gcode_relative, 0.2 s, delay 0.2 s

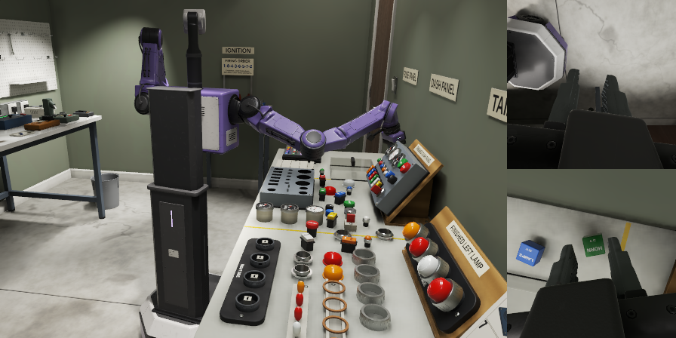R 257 -816 87, 18 -29 -94, -84 -55 0, 37. L 384 394 131, 0 0 -100, 100 0 0, 28. Base. Camera -1445 -836 520, 89 34 -29, 36 -93 1

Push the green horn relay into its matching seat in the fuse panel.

T1 G91 G1 X0.5 Y-0.1 Z-17.4 A0.1 B0.0 C0.4 S36.8
